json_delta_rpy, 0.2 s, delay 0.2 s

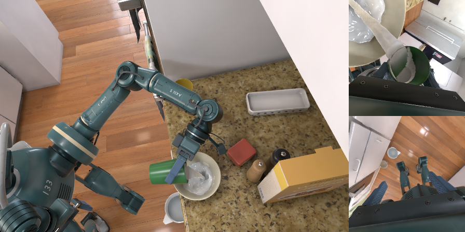R 286 38 123, 0 0 -100, 0 -100 0, 110. L 435 305 135, -5 -91 -42, 28 -41 87, 69. Camera 608 222 797, -36 32 -88, 81 57 -13

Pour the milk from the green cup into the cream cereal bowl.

{"left": {"position": {"x": 4.2, "y": 4.9, "z": 1.5}, "rotation": {"roll": -5.2, "pitch": 5.7, "yaw": -0.3}, "grip": 0.59}}
